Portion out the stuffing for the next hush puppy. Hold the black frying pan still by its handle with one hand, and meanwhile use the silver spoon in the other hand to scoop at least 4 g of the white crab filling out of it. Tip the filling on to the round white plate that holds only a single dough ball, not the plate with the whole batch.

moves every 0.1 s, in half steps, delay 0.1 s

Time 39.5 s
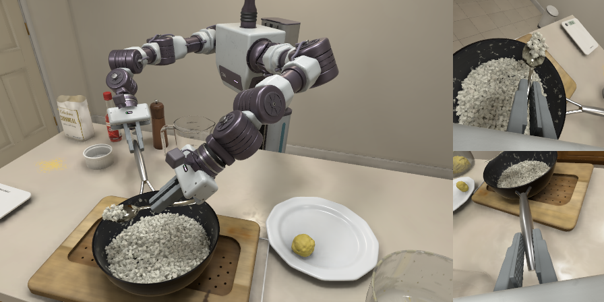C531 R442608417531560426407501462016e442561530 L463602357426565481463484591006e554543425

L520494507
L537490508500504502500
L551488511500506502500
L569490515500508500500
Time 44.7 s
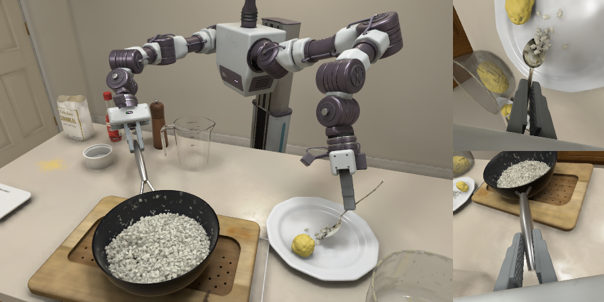C531 R442608417531560426407501463016e443561530 L572613368515581444548544576006e601530449

L496496506487504487500e493512488
L498498506491502493500
L498496504496500496500
L500496504498500498500
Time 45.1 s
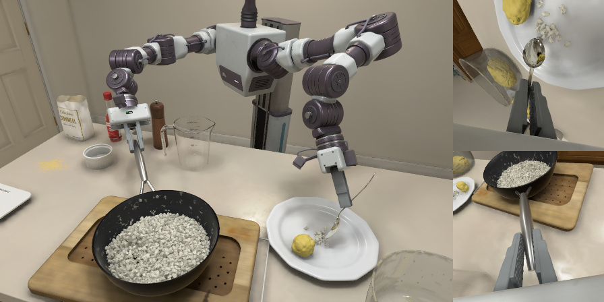C531 R442608417531560426407501463016e443561530 L571613369521573435555546570006e599531448

L500498504
hold
hold
L500498504502500502500
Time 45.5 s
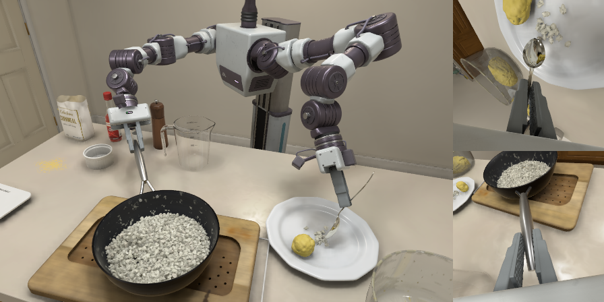C531 R442608417531560426407501463016e443561530 L571613369522572435555546569006e599531447

L499496508504500504500
L497494512509500509500
L493494515513498515500
L491494519517498519500
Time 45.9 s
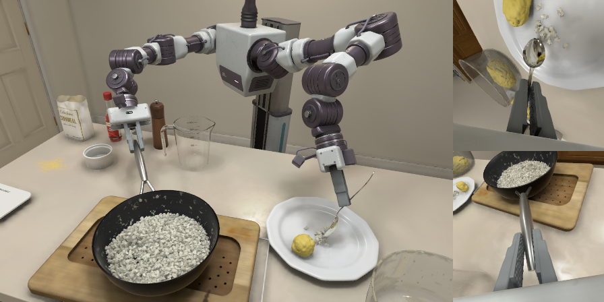C531 R442608417531560426407501462016e443561530 L571612370519575437554545571006e600531448

L489492521522498523500
L488492525524498524500
L486490525526498526500
L484492527526498526500
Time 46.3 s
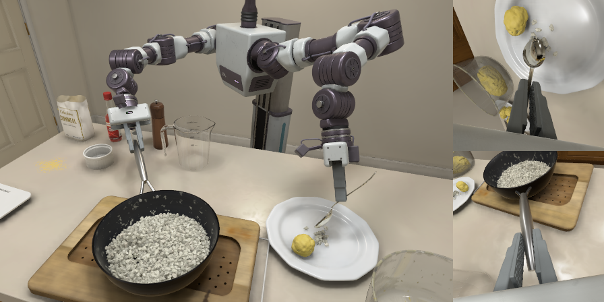C531 R442608417531560426407501463016e443561530 L568612373508586449546542578006e602529451

L484492527526498526500
L484496529526498526500
L484500531526498526500
L482504533526498526500
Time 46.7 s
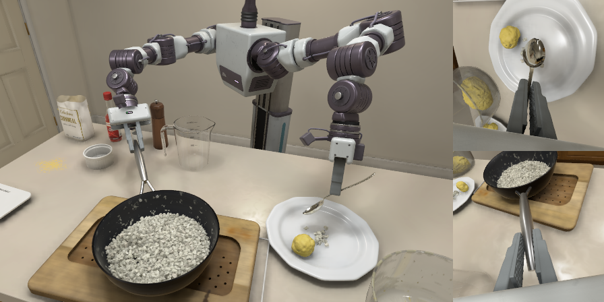C531 R442608417531560426407501463016e443561530 L565610378492594466537534586006e604530453

L480506533526498526500
L480506533526498526500
L482506533526498526500
L482506533524498526500
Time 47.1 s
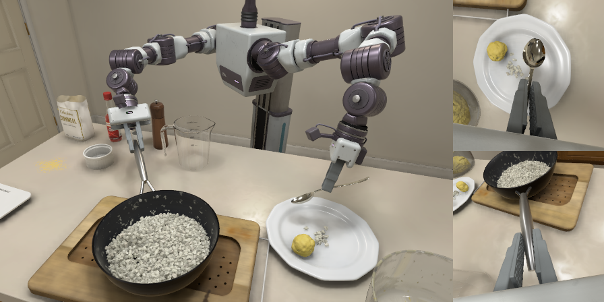C531 R442608417531560426407501463016e443561530 L561612385475595484530524592006e605533452

L480506533524498526500
L480506533526498526500
L482504531524498524500
L486502527519498521500e497526486
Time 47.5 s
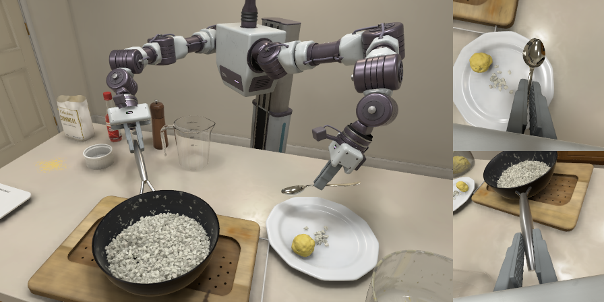C531 R442608417531560426407501463016e443561530 L557614391457590500525512596006e606537451

L490502523517498517500e495522486
L493500517513498511500e493516486
L495500512507500508500
L497498508502500504500
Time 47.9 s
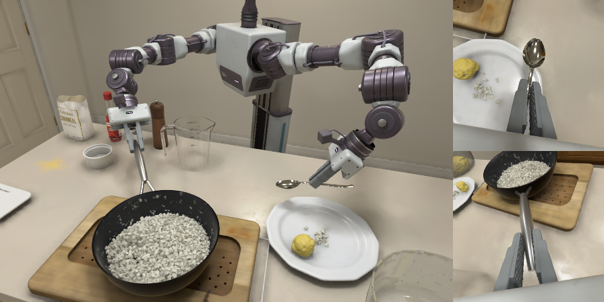C531 R442608417531560426407501463016e443561530 L554615395446584510523503597006e606541450

hold
hold
L494494502502498500500
L484490499502494500500
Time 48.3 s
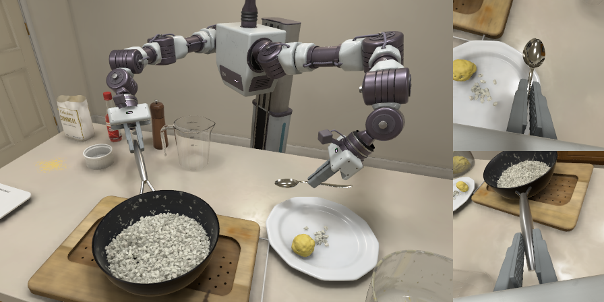C531 R442608417531560426407501463016e443561530 L554615395445583511523502597006e606541450

L467482492504488498500
L451474487506482498500
L435468482510474497500
L422464479512470497500e466508468
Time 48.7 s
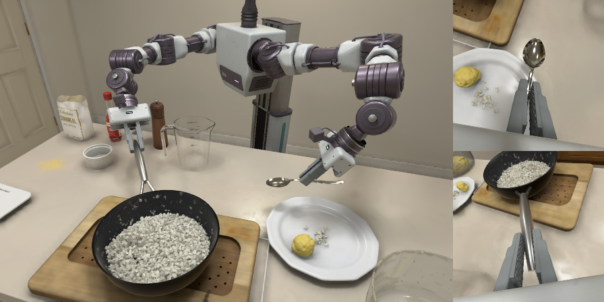C531 R442608417531560426407501463016e443561530 L546611393445583509513498599006e605542448

L416464476514468497500e455502463
L412466474514466499500e451498463
L412468474512466501500e449502463
L412470474512466501500e448498465
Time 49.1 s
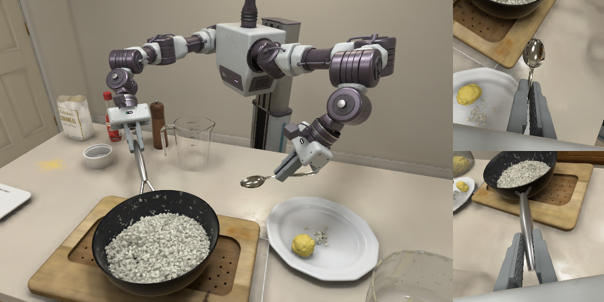C531 R442608417531560426407501462016e443561530 L528604387445584504489488599006e597542441

L410474474512464501500e444496466
L410476476512464503500e442488470
L412478474512466505500e440484474
L414480474512466505500
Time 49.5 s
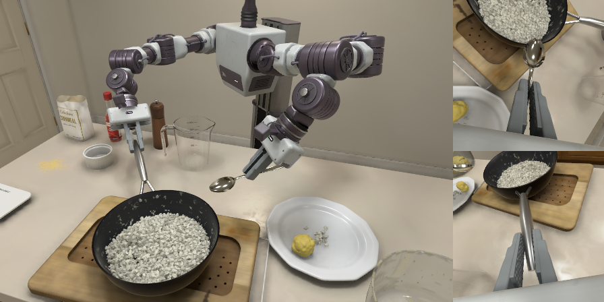C531 R442608417531560426407501462016e442561530 L509599381445583499465478591006e586541435

L412484474512466505500
L410486474511466507500
L410490474511466507500
L410494472511466507500
